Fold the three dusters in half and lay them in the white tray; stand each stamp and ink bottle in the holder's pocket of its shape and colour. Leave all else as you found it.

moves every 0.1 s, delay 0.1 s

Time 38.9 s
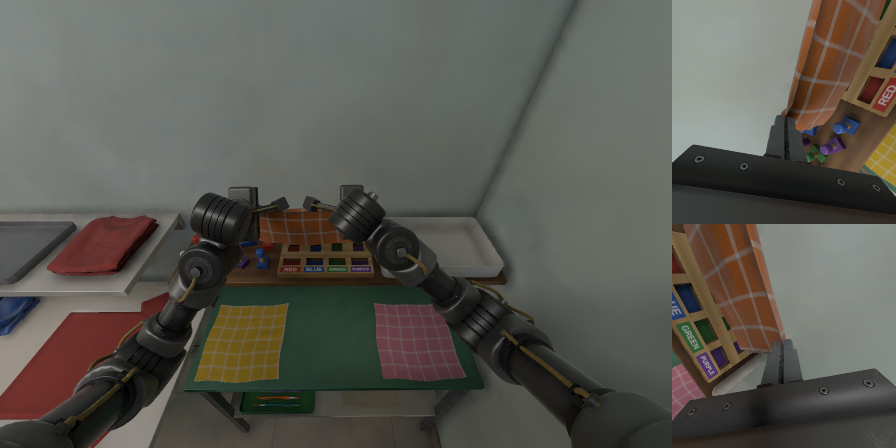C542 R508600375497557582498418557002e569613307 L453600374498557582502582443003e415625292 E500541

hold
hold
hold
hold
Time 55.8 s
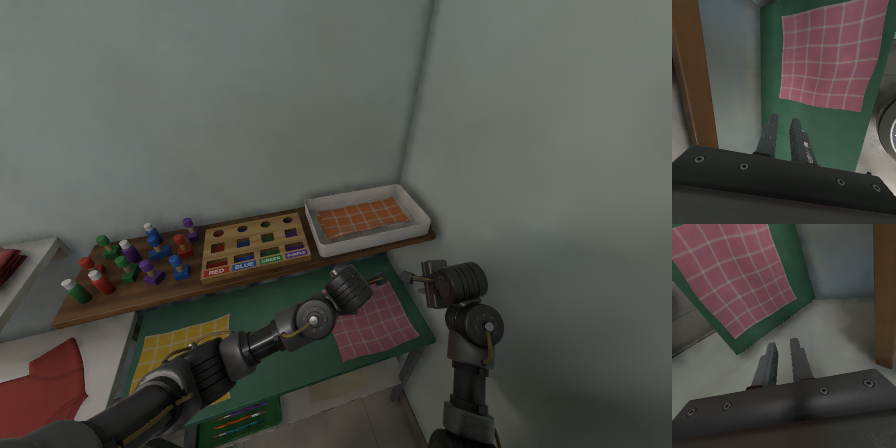C542 R560652356495583555494444583018e553644259 L505653351496583555507556417018e439629291 E500541

R500522500e500522500 L500522499e500522500
R500521500e500522500 L500522499e500522500
R500521500e500522500 L500522500e500522500
R500521500e500522500 L500521500e500522500
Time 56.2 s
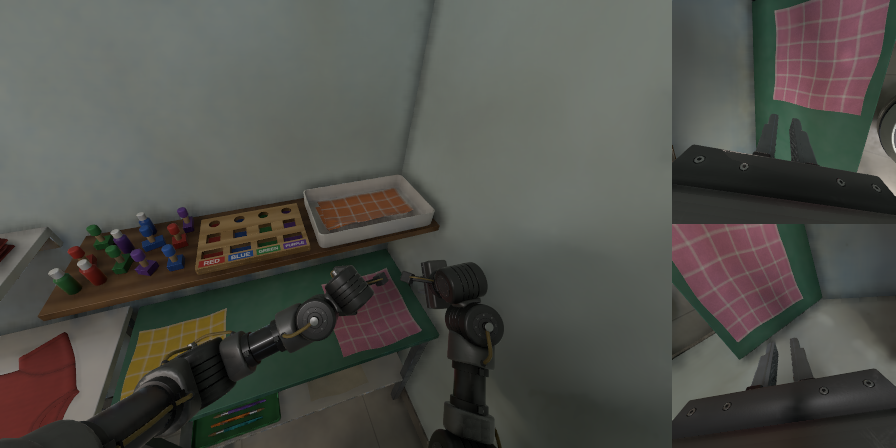C542 R560653356495583555494444583018e554645259 L505653351495583555507556417018e439629291 E500541

R500521500e500522500 L500521500e500522500
R500521500e499522500 L500521500e500522500
R500521500e499522501 L500521500e500522500
R500522500e499522500 L500521500e500522500
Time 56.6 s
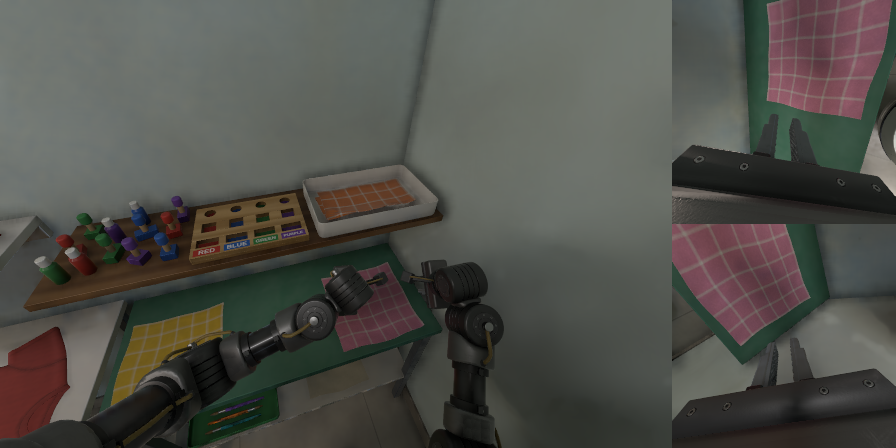C542 R560652356495583555494444583018e554645259 L505653351496583555507556417018e439629291 E500541

R500520499e499521501 L500520500e500521501
R500515499e496520503 L500515500e501520502
R500509500e496513503 L500509500e501513502
Re498505502
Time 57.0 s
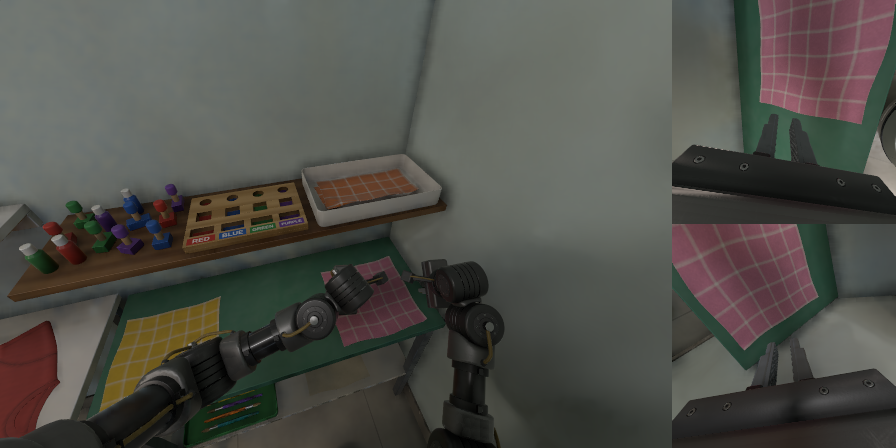C542 R560651355495583555494444583018e553644260 L505652351496583555507556417018e439629291 E500541

hold
hold
hold
hold
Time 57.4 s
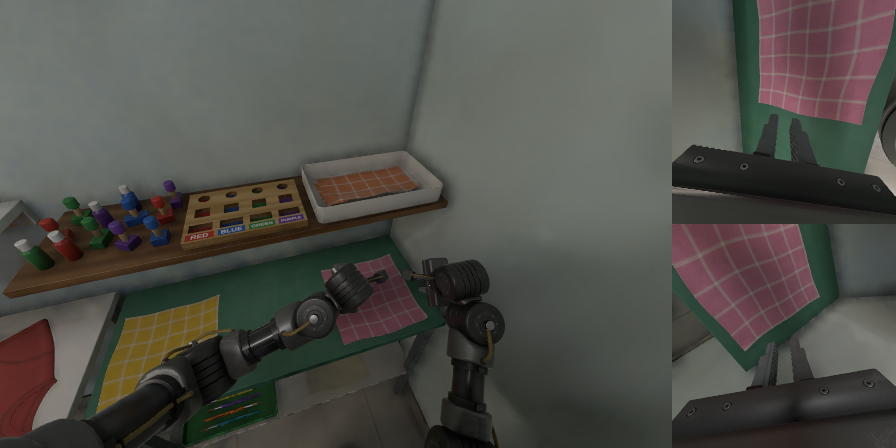C542 R560651356495583555494444583018e552644261 L505651351496583555507556417018e440628291 E500541

R499502501500500500532 L500502500499500500532
R499504502499499500500 L500504500499499500500
R499507503498498500500 L500507500498498500500
R499508504497498499500 L499509500497498500500
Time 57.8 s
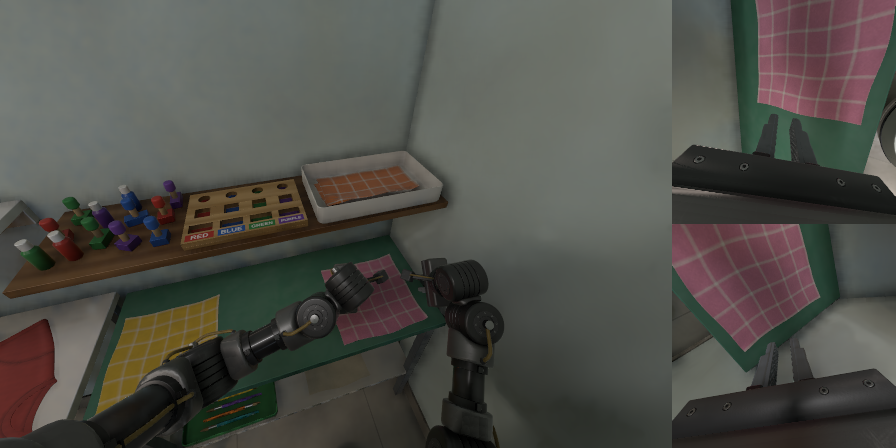C542 R560651356495583555493445583021e553644261 L505652351495584555507555417024e440629291 E500541

R498509505497498499500 L499510500496498499500
R499509505497498500500 L499509500497498499500
R499509504497498500500 L499508501497498500500
R498509504496498499500 L499509501497498500500
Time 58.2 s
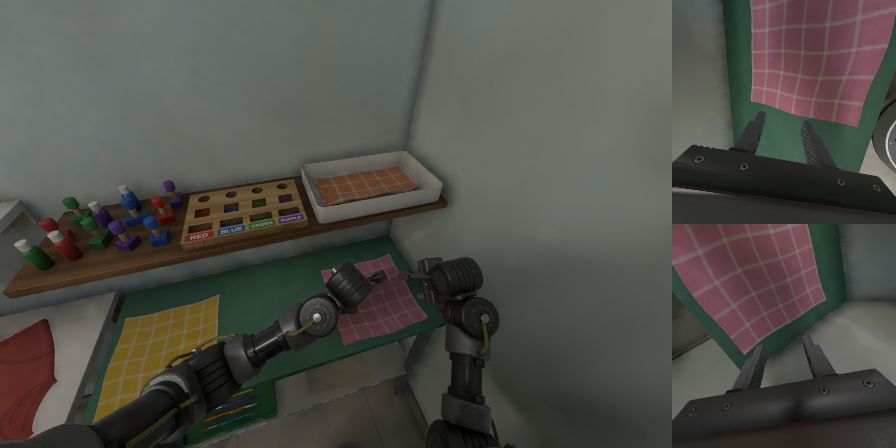C542 R559655358494586551490448585050e553643263 L504655351494586551510551414050e442630289 E500541

R498509504496498499500 L500509500496498500500
R499508505497498500500 L499509501496498499500
R499508505497498500500 L499508501497498499500
R499508505496498499500 L499508501497498499500
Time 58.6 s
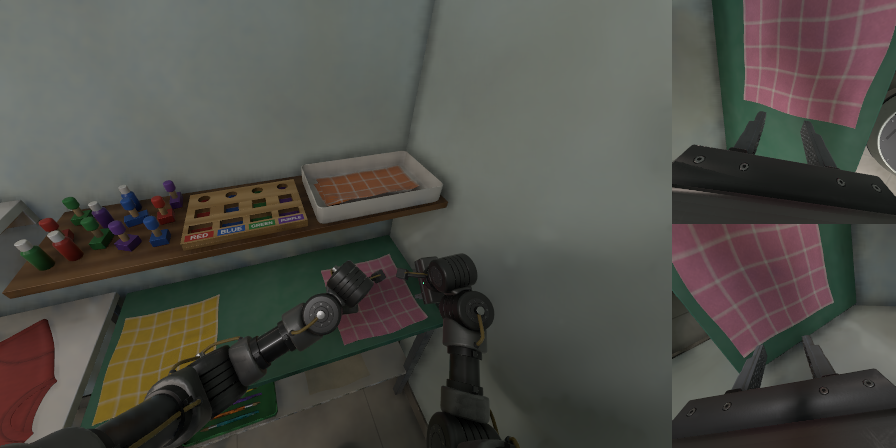C542 R559659360493588547487453587050e554642265 L504659352493589546513546412050e445631287 E500541

R499508504496498499500 L500508501497498500500
R499508504496498500500 L500508501496499500500
R498509504496498500500 L499508501496499499500
R498508505496498499500 L499508501496498499500
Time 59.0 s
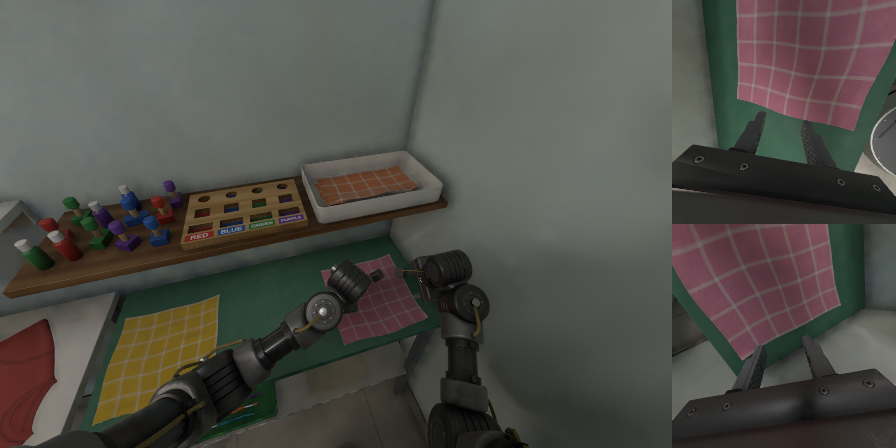C542 R558662362493591541484458589050e555641269 L504662352493591541515542410050e447632285 E500541

R499507505497499499500 L499508501496498499500
R499507505497499499500 L499508501496498500500
R499508504496498499500 L499508501496499500500
R499507504496498499500 L500507502497499499500
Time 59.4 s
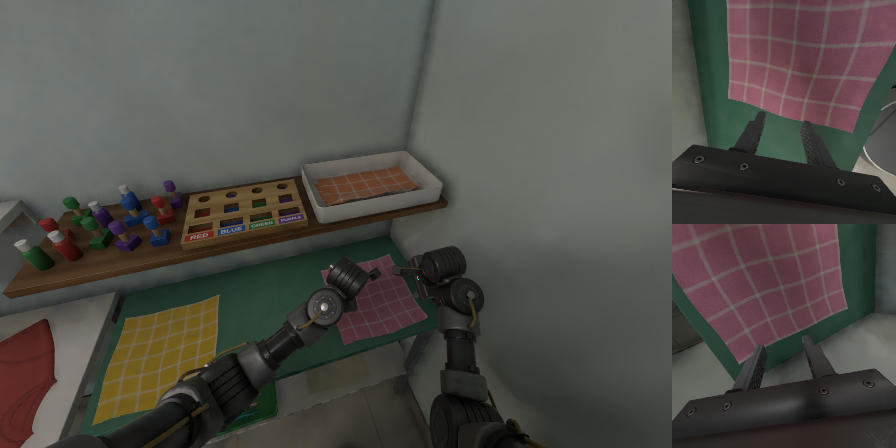C542 R558666364493593536482463591050e557640272 L503666353493593535518536409050e450632284 E500541

R498507505496499499500 L499507502496498499500
R498507504496499499500 L499507502496498499500
R498507504495498499500 L499506502496499499500
R499507505495498499500 L499507502496499499500
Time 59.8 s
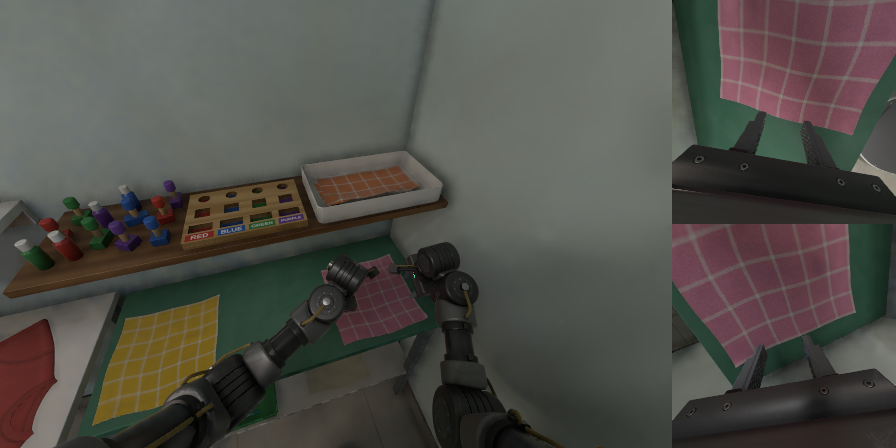C542 R557669366494595531480469593050e559638276 L503669354493595530521531407050e453632283 E500541

R499506505496499499500 L499506502496499499500
R499506505496499499500 L499506502496499499500
R499506504496499499500 L500506502496499499500
R498506504496499499500 L499506503495498499500
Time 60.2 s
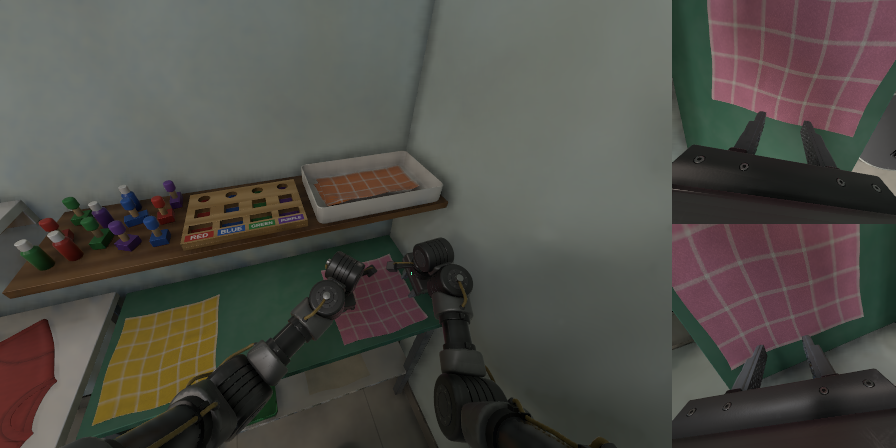C542 R557671368495597524477475594050e560636280 L503671354495597524522525406050e457632283 E500541

R498506505496499499500 L499505502496499499500
R498506505495499499500 L500505502497499499500
R499504503497499500500
L500501500499500500500
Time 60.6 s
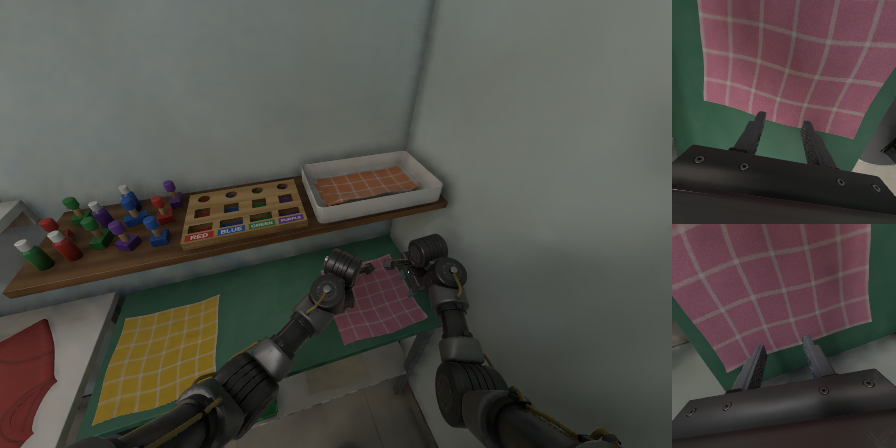C542 R556674370496598518475482595050e561633285 L502674355496598518524519405050e459630283 E500541

hold
hold
hold
hold
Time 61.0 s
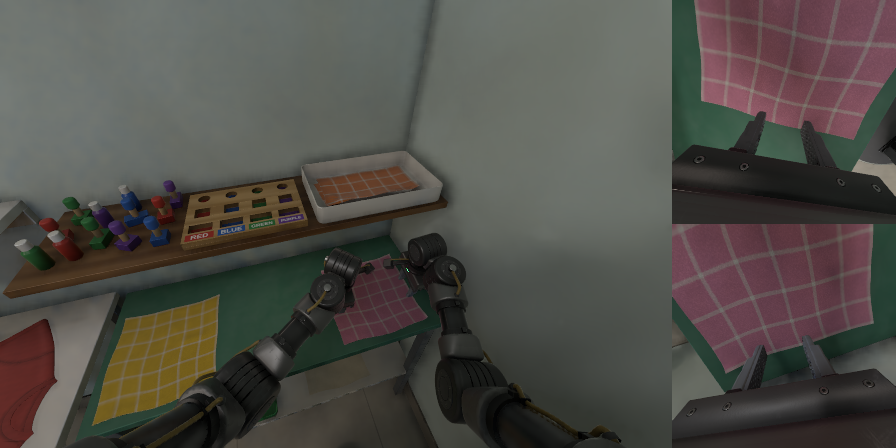C542 R556675370496598517475482595050e561633285 L503674355496598517524518405050e460630284 E500541

Le499497505
Le500495507
Le500493510
Le501490513
R500502502498500499500 L499502501499499499500e502487515
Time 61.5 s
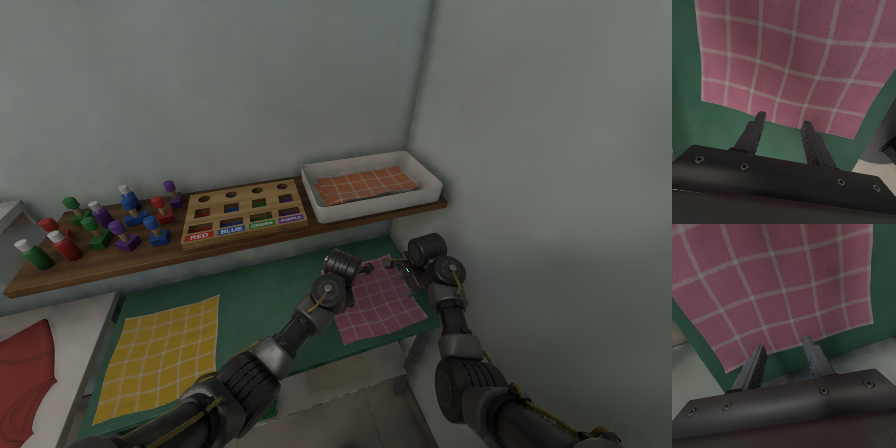C542 R556675370495598517475482595050e561633285 L502674355496598517524518405050e460630284 E500541

R500500500500500500500 L500500500500500500500e500500500
hold
hold
hold
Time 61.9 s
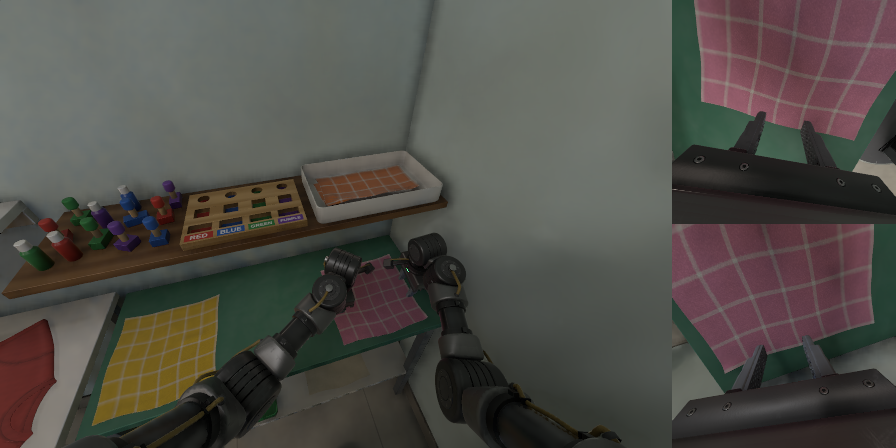C542 R556675370495598517475483595050e561633285 L502674355495598517524518405050e460630284 E500541

hold
hold
R498500500 L498500499 B500500499
R496499500500499500500 L496500498500499500500 B501500496
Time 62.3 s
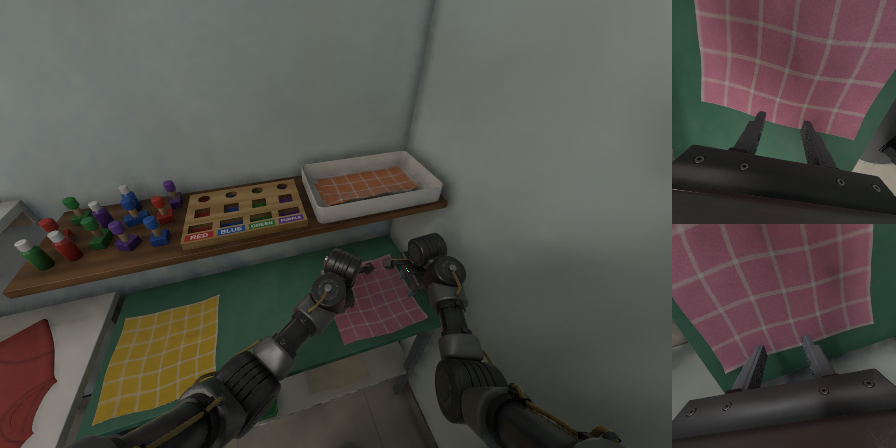C542 R556675370495598517475482595050e561633285 L502674355496598517524518405050e460630284 E500541

R495499499 L495500498 B502500491
R494500499500499500500 L495500498500499500500 B503500486
R492501499500499500500 L494500497500499500500 B503500483
R489500500500498500500 L490499496500498500500 B504500481
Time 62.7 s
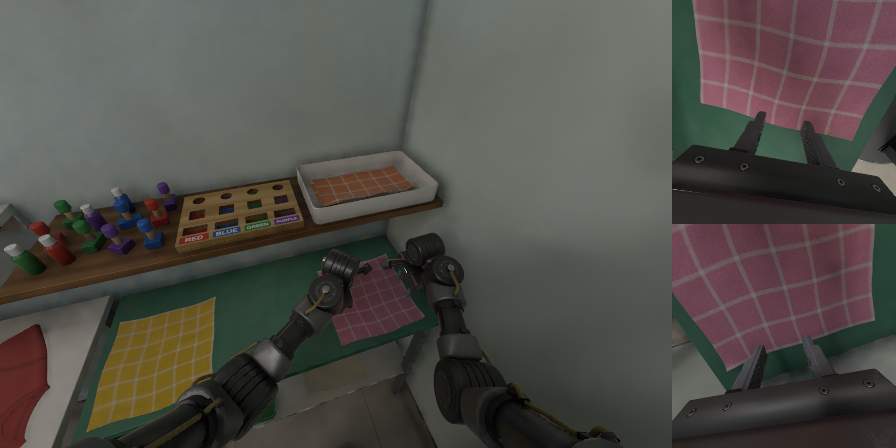C542 R554674370495598517474483595050e561633285 L501674355495598517525518405050e459631283 E500541

R485500500500497500500 L486499495500497500500 B504500480
R482500501500497500500 L484500495500497500500 B504500480
R480500502500496500500 L482501495500496500500 B504500480
R481499502500496500500 L482500495500496500500 B504500481
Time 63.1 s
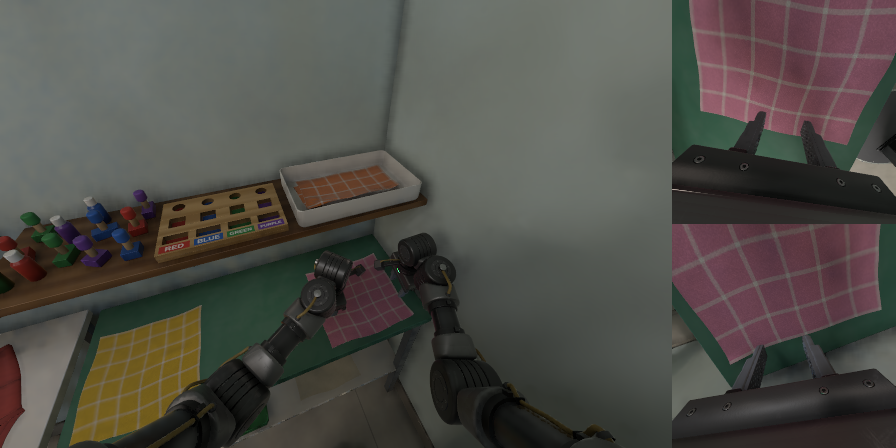C542 R548675370495598517471483594050e558633285 L496674353495598517529518406050e454633281 E500541

R481499502500496500500 L483500495500496500500 B504500483
R482500502500497500500 L484500496500497500500 B503500487
R483500502500497500500 L485500497500497500500 B502500491
R485500502 L487500498500497500500 B501500495
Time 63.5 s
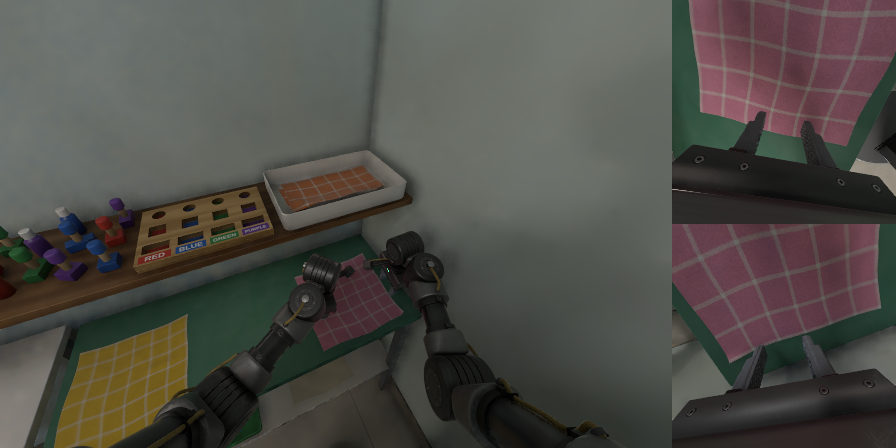C542 R540675371494598516466483592050e556631287 L489674351494598517534518408050e449636279 E500541

R488499502500498500500 L490500498
R491500502500498500500 L492500499500499500500
R493500501 L494500499500499500500
R495500501 L497500499
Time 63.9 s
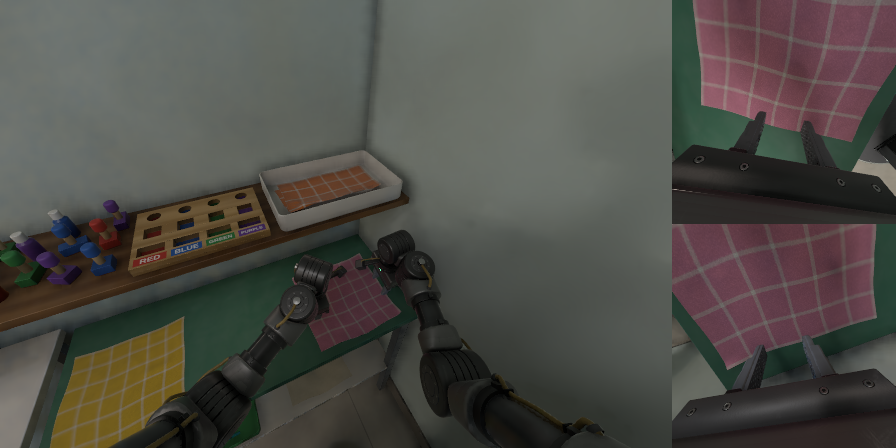C542 R535675372494599516463483591050e554630288 L484674350494598517537518409050e446637278 E500541

hold
hold
hold
R499501501499500500500 L499501501499500500500
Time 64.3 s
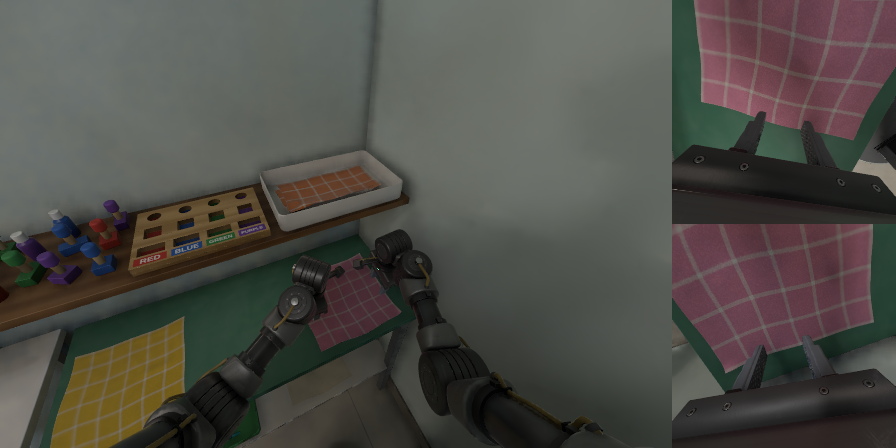C542 R534675372494598516462483591050e554630289 L483674350494598517537518409050e446637277 E500541

R498502503498499499500 L498503502497499499500
R497504506496498498500 L498505504496498498500
R497506507495498498500 L497507505495498498500
R497507508495499498500 L496507506495498498500
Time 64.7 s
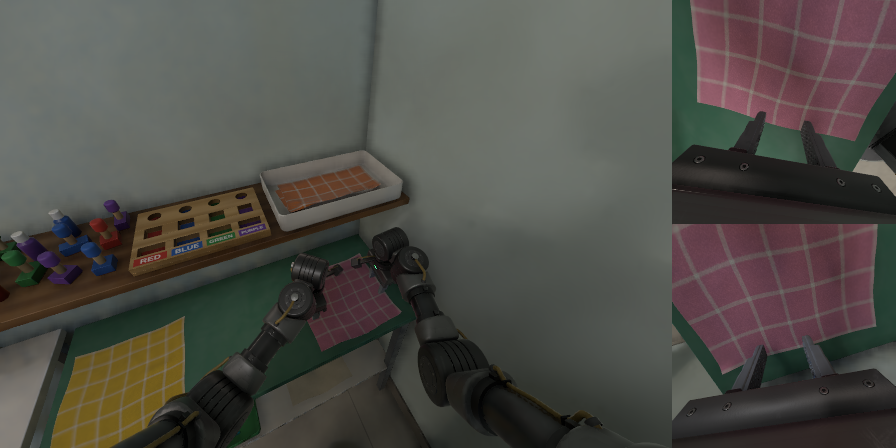C542 R533676374495599512461487591050e554627291 L482676351495599513539514409050e448637278 E500541

R496507507495499498500 L497507506494498498500
R496507508495498498500 L497507506494498498500
R496507508495498498500 L497507505495499498500
R496507507496499498500 L497508505496499498500
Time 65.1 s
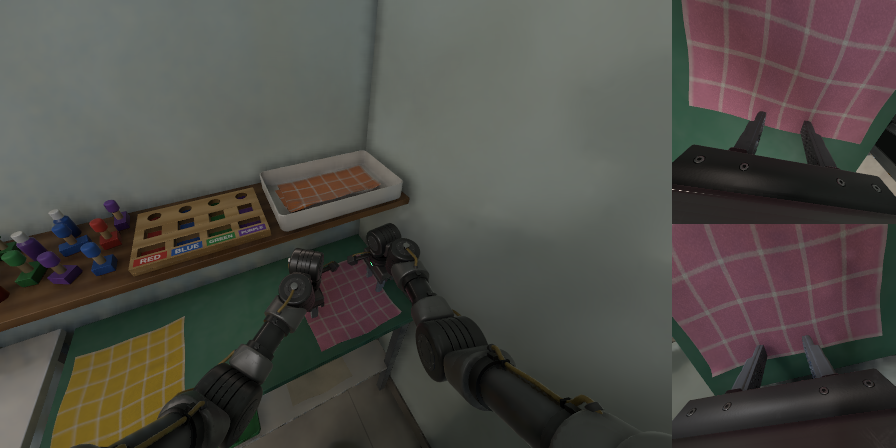C542 R532679377498600504458495591050e553620299 L481679354498600504542505409050e452634281 E500541

R497507506496499498500 L498508504497499498500
R499507503 L499507502498499499500
R500506501 L500507501
R500506499 L500506500
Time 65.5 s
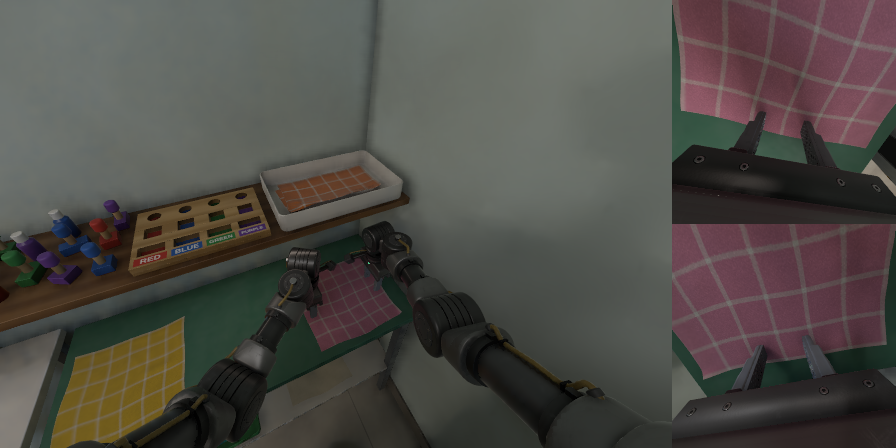C542 R531682378500600500457500590050e552612306 L480682355500600500543500410050e454633282 E500541

R500504500 L500504500
hold
hold
R500503500500500500497 L500503500500500500497
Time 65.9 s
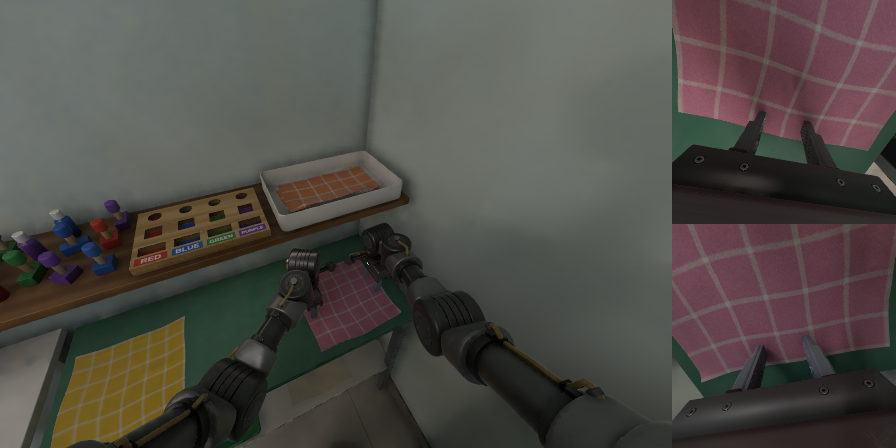C542 R531683379500600500457500590050e551611307 L480683355500600500543500410050e454633283 E500541

hold
R500503500500500500497
R500503500500500500497 L500502500500500500497
R500503500500500501497
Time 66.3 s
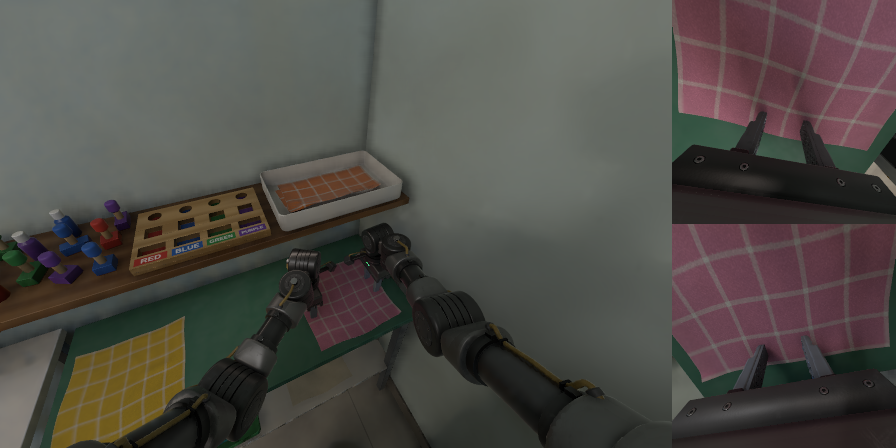C542 R531683379501600500457500590046e551611307 L480683355500600500543500410045e454633283 E500541

R500503500500500501497 L500503500500500500497
hold
R500503501500500500497 L499502500500500500497
hold
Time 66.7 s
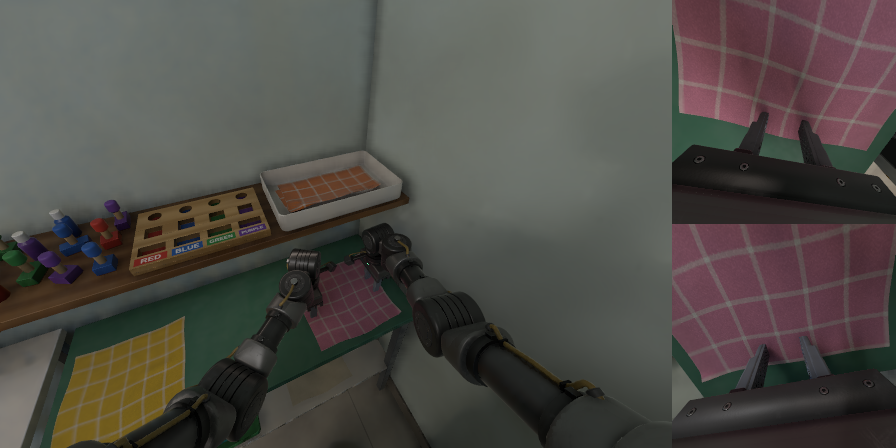C542 R531683379500600500457500590042e551612307 L481683355500600500543500410041e454633283 E500541

R500503501500500500497 L499503501500500500497
hold
R500503500500500500497 L500502501500500500497
hold
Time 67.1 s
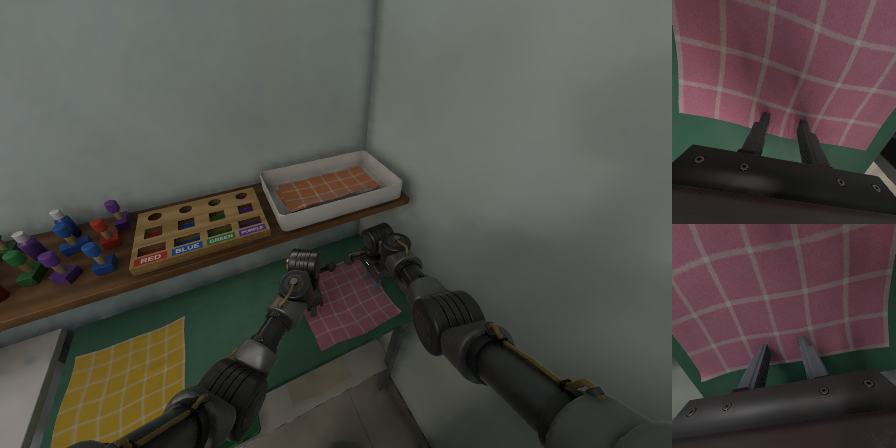C542 R531683379500600500457500590038e551611307 L480683355500600500543500410036e454633283 E500541

R500503500500501500497 L500503500500500500497
hold
R500503500500500501497 L499502500500500500497
hold
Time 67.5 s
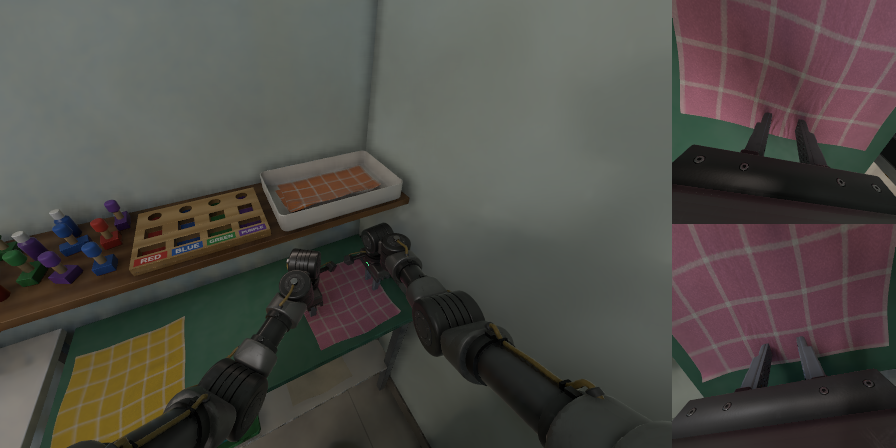C542 R531683379501600500458500591034e551611307 L481683355500600500543500410032e454633283 E500541

R501503500500500500497 L499503500500500500497
hold
R500503500500500500497 L500502500500500500497
hold
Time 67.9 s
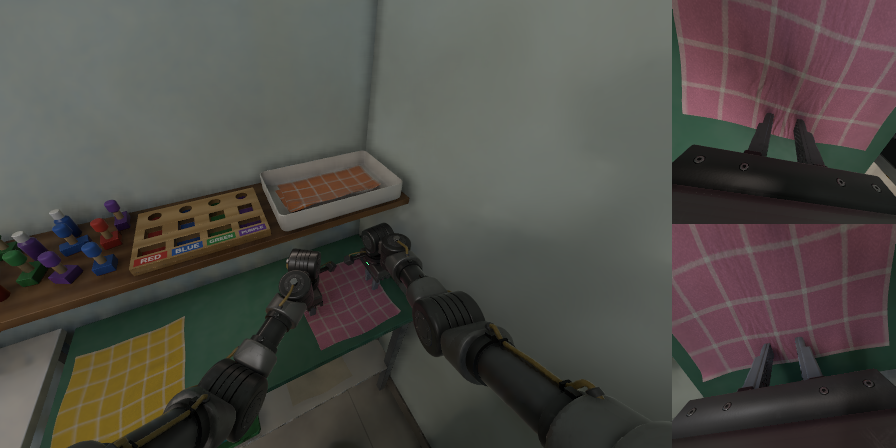C542 R531683379500600500457500590030e551611307 L481683355500600500543500410027e454633283 E500541

R500503500500500500497 L500503500500500500497
hold
R500503500500500501497 L499502500500500500497
hold
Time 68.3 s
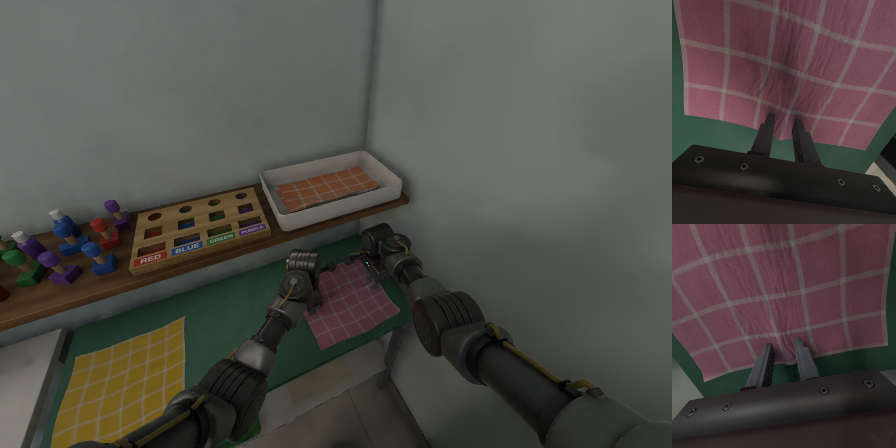C542 R531683379501600500457500590026e551611307 L481683355500600500543500410023e454633283 E500541

R500503500500500500497 L499503501500500500497
hold
R500503500500500500497 L500502501499500500497
hold
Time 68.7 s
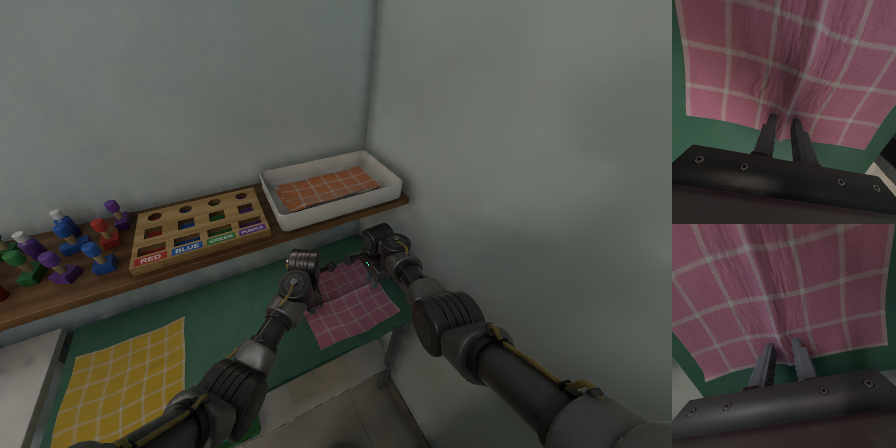C542 R531683379501600500457500590022e551612307 L480683355500600500543500410018e454633283 E500541

R500503500500500501497 L500503500500500500497
hold
R500503500500500500497 L500502499500500500497
hold
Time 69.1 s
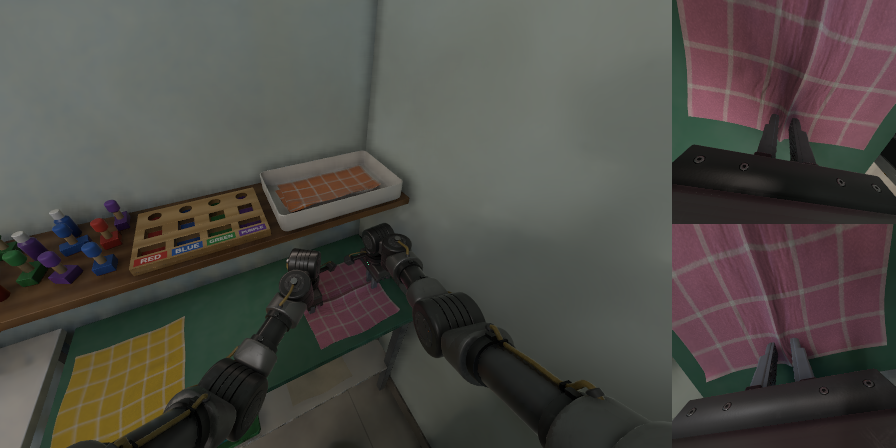C542 R531683379500600500457500590018e551612306 L481683355500600500543500410014e454633283 E500541

R500503501500500500497 L499503500500500500497
hold
R500503500500500500497 L500502500500500500497
hold
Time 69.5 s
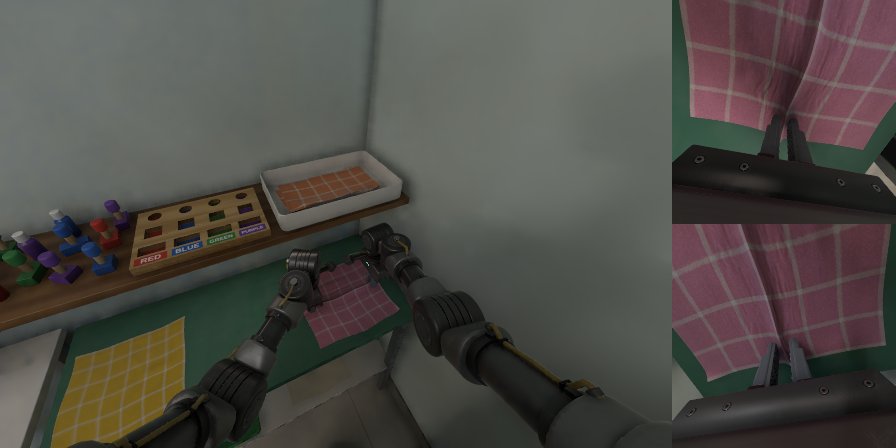C542 R530683379500600500457500590014e551611307 L481683355500600501543501410007e454633283 E500541

R500503500500500501497 L499503500499500500497
hold
R501503500500500500497
hold
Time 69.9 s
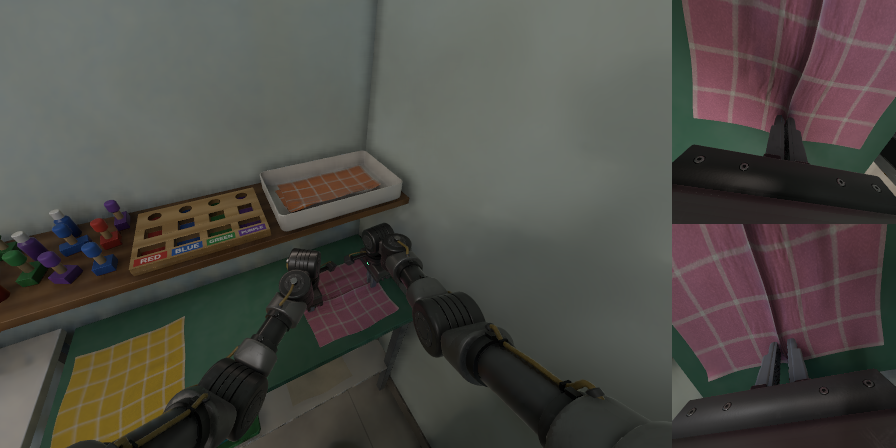C542 R530683379500600500457500590009e551612307 L480683355500600500543500410003e454632283 E500541

R500503500499500500497
L500502500500500500500
R500503500500500500497
hold
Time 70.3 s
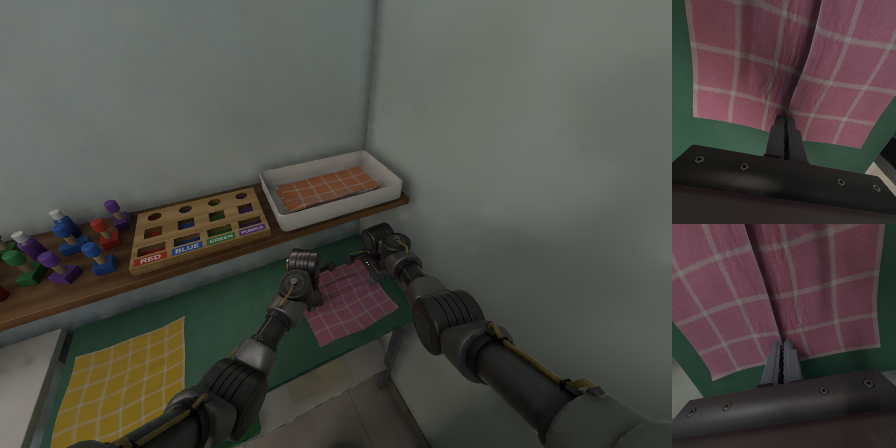C542 R530683379500600500457500590002e551611307 L481683355500600500543500410003e454632283 E500541

hold
R501503500500500501506
hold
hold
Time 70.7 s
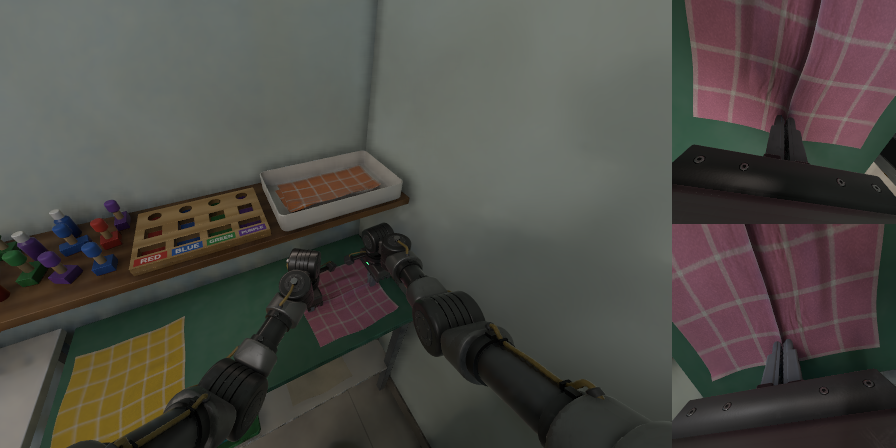C542 R531683379500600500457500590002e551611307 L481683355500600500543500410003e454633283 E500541

hold
hold
R501500498 L501500498
R502497495 L502497495
R504493491501501500500 L504492492501500500500
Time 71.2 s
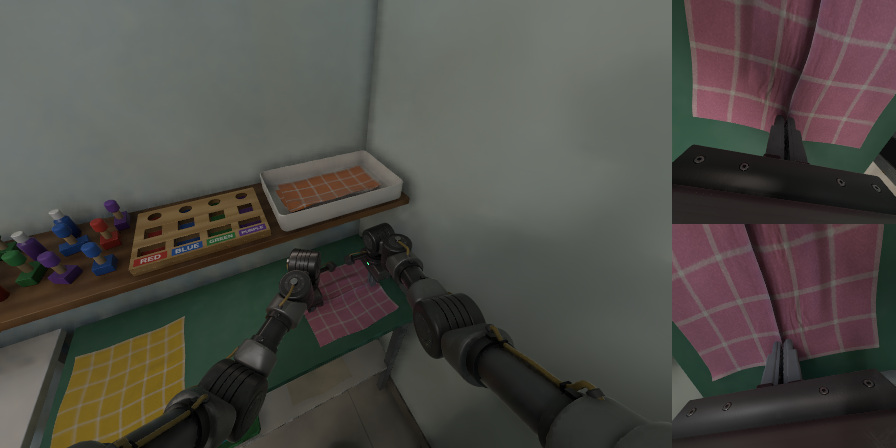C542 R531683378500600500457500590002e552612306 L481683354500600500543500410003e454633282 E500541

R504489488502501501500 L504488491502501501500
R503488487503501501500 L503488491504502502500
R502489486504502502500 L501490492504502502500
R501491486505504502500 L498491493505503502500
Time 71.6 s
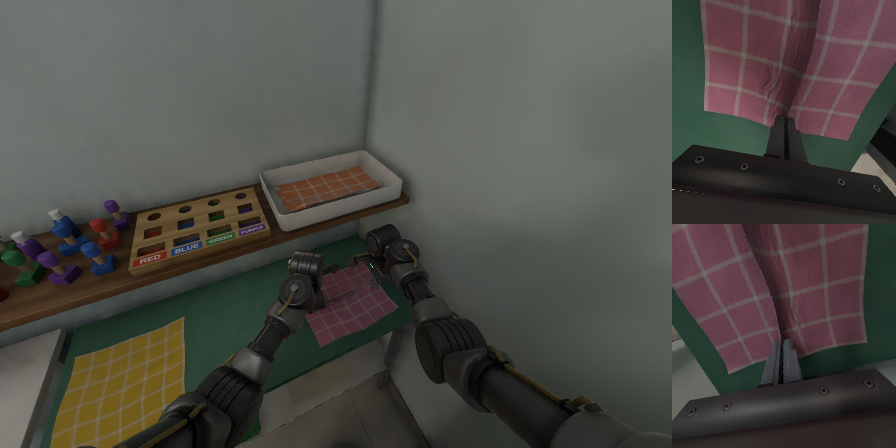C542 R532679374498600504458496591002e553621299 L482679351498600504541505409003e452635280 E500541

R500491485507505503500 L496490493507504503500
R499491485507505503500 L495491493508505503500
R499491485507505503500 L495491493507505503500
R498490486507505502500 L495490494507505502500
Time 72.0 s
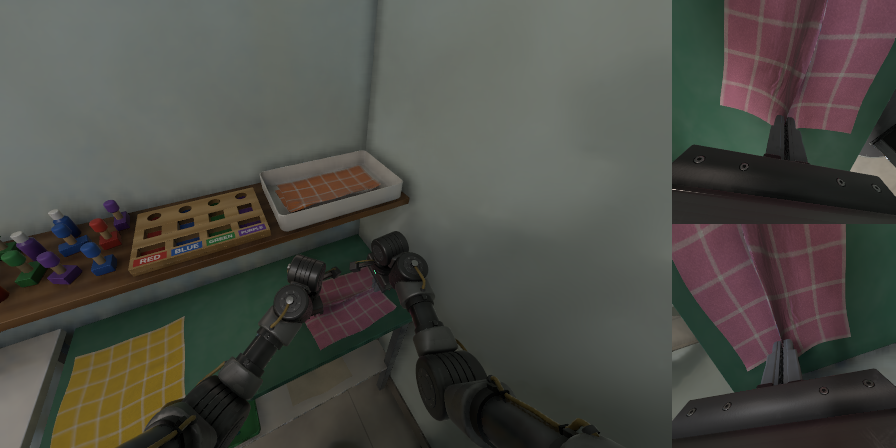C542 R532675368495599514465485593002e552630287 L481675348495599514535515408003e446638276 E500541

R498490487507504502500 L495490494506505502500
R498490487506504502500 L495490495506504502500
R498490487506504502500 L495489495506504502500
R497489487506504502500 L496489495506504502500
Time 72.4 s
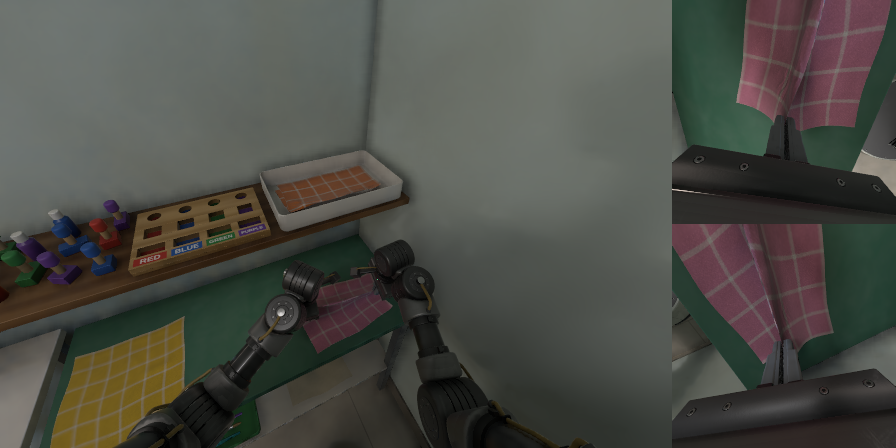C542 R531670362493597523472475593002e552636278 L479670346493597524529525407003e439640274 E500541

R497489487506504502500 L495489495506504502500
R497489488506504502500 L495489495506504502500
R497489488506504502500 L495488494506504501500
R497489488505504501500 L495488494506504501500
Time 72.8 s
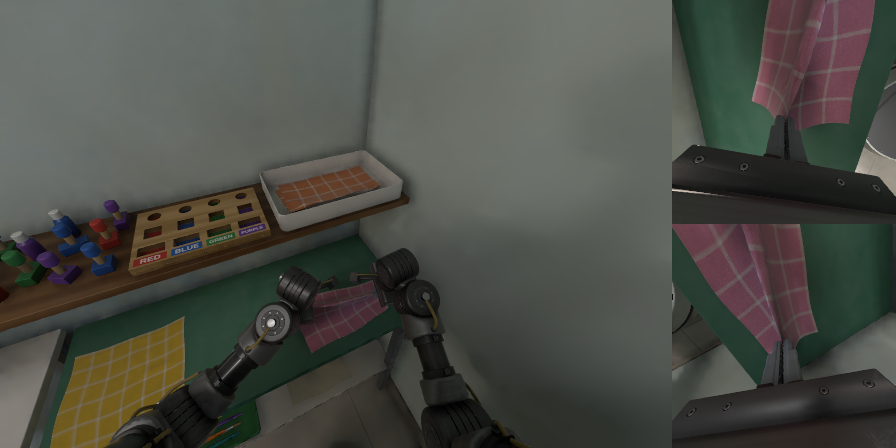C542 R530666357492594533478466592002e553640270 L477666344492594533522534409003e432640273 E500541

R497488487505504501500 L495488495505504501500
R496487488506504501500 L495488496505504501500
R495488488506504501500e508505489 L494488496506504501500
R495488488506504501500e509504491 L494487495506504501500e480496502
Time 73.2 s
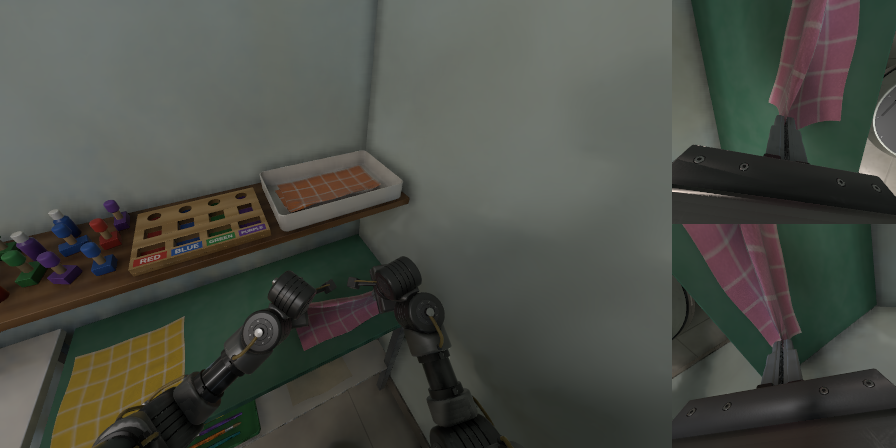C542 R529660352493591541484459590002e556643264 L474660342493591540517541410003e426640272 E500541

R495488489505504501500e511503493 L494487495505504501500
R496489490504503501500 L495489496504503501500
R497491492504502501500 L496491497504503501500
R497493494503502500500 L497493498
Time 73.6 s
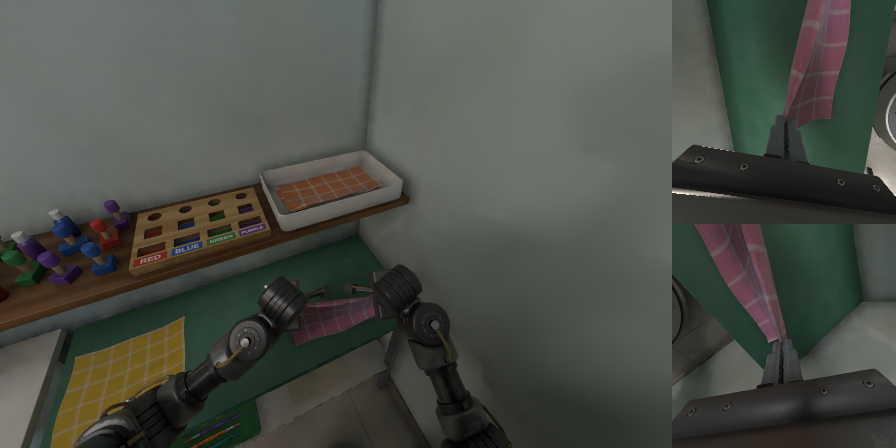C542 R527656347494588547489452587002e561645262 L472656340494588547512548413003e419639272 E500541

R498495496502502500500 L498495499502501500500
L499497500501501500500
hold
hold
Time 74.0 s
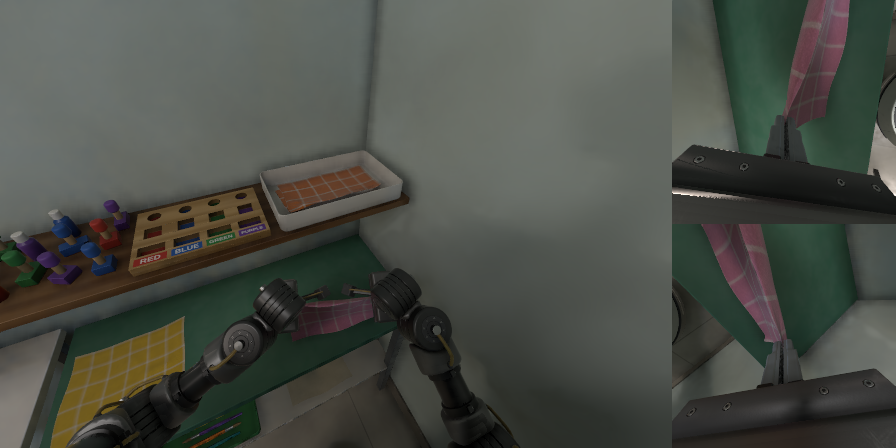C542 R526654346494587550490450586002e564645261 L472654339494587550510550414003e416638272 E500541

hold
hold
hold
hold
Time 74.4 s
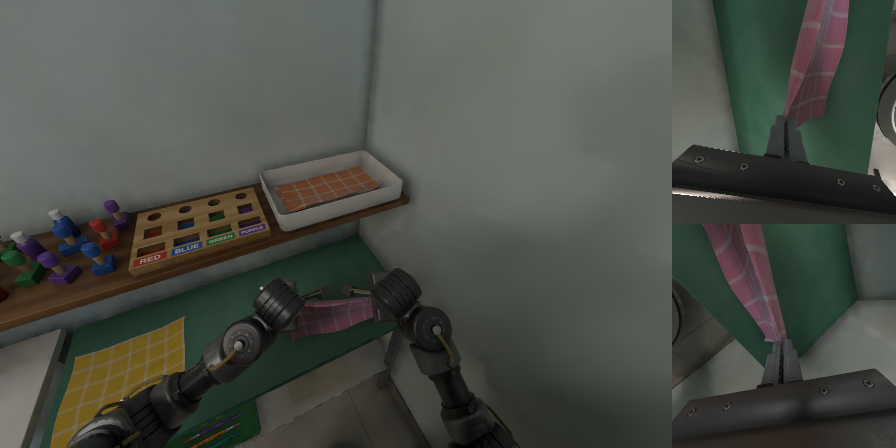C542 R526654346494587550490450586002e564645261 L472654339494587549510550414003e416638272 E500541

hold
hold
hold
hold
hold
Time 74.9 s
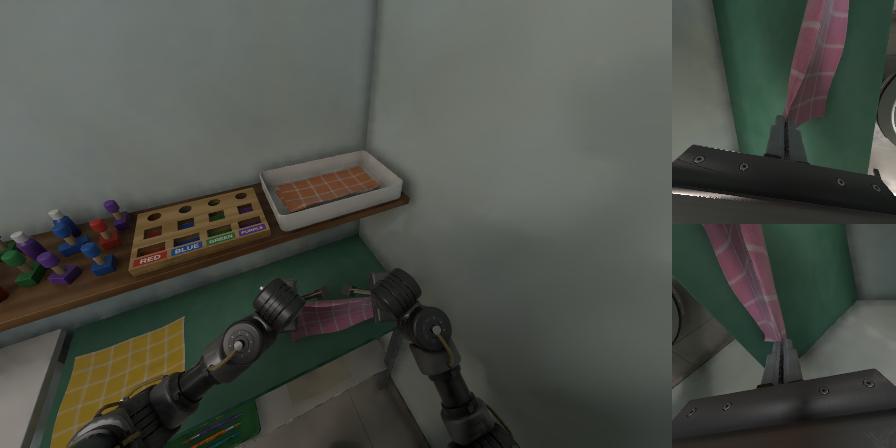C542 R526654346494587550490450586002e564645261 L472654339494587549510550414003e416638272 E500541

hold
hold
R500498500 L500499500
R500494500e500494500 L500494500e500495500
R500488500e500488500 L500488500e500488499
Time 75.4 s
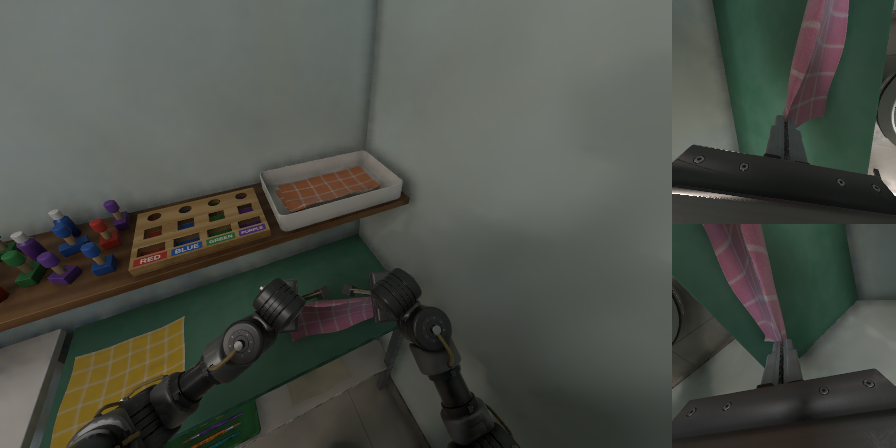C542 R526654346494587550490450586002e564645261 L472654339494587549510550414003e416638272 E500541

R500482500e501481500 L500482500e499481499
R500478499e500478500 L500478499e500478500
R500473499e498477501 L500473500e500477501
R500472500e497477501 L500472500e501477502
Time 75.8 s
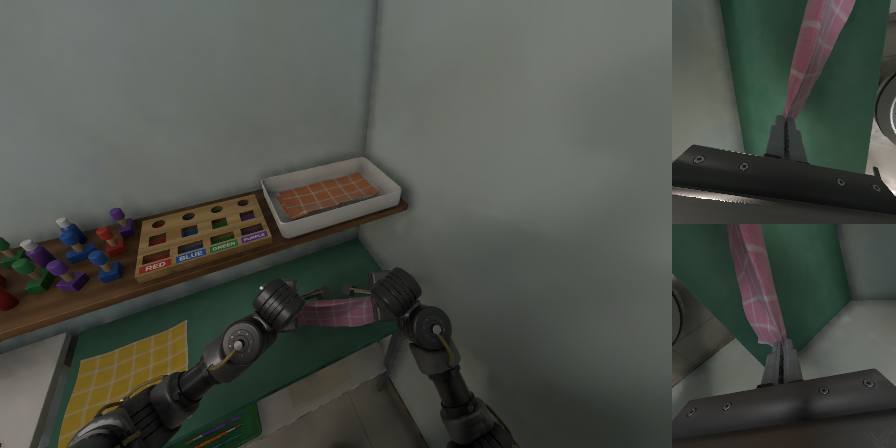C542 R526654346494587550490450586002e564645262 L471654339494587549510550414003e417638272 E500541

R500475500e499478501 L500476500e500478501
R500478500e500479500 L500479500e500479500
R500479500e500479500 L500479500e500479500
R500480500e500479500 L500479500e500479500
